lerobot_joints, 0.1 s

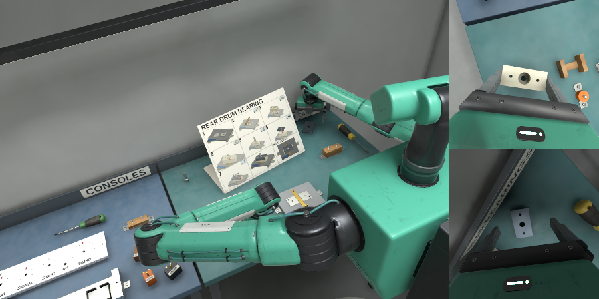R joints 67 12 -48 41 -139 91 60, 815 -235 56, 9 -9 -99, -67 -74 1, 110. L joints 71 58 -101 137 -135 104 145, 402 318 53, 23 44 -87, 89 -45 1, 90. Torso joints 681. Base. Camera -304 523 1074, 73 -21 -66, -37 -92 -12
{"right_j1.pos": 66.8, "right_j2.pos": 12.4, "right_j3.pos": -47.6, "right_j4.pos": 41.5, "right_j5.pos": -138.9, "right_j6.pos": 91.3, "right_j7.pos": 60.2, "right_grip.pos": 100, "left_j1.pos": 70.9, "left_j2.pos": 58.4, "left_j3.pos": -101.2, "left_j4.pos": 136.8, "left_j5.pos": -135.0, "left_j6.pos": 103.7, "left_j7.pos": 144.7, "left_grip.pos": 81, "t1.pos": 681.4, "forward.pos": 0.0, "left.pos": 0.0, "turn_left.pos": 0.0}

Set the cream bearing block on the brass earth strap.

{"right_j1.pos": 66.9, "right_j2.pos": 12.4, "right_j3.pos": -47.6, "right_j4.pos": 41.5, "right_j5.pos": -138.9, "right_j6.pos": 91.4, "right_j7.pos": 60.2, "right_grip.pos": 100, "left_j1.pos": 73.3, "left_j2.pos": 50.7, "left_j3.pos": -102.6, "left_j4.pos": 138.4, "left_j5.pos": -136.2, "left_j6.pos": 104.4, "left_j7.pos": 138.9, "left_grip.pos": 72, "t1.pos": 680.6, "forward.pos": -0.1, "left.pos": 0.0, "turn_left.pos": 0.0}
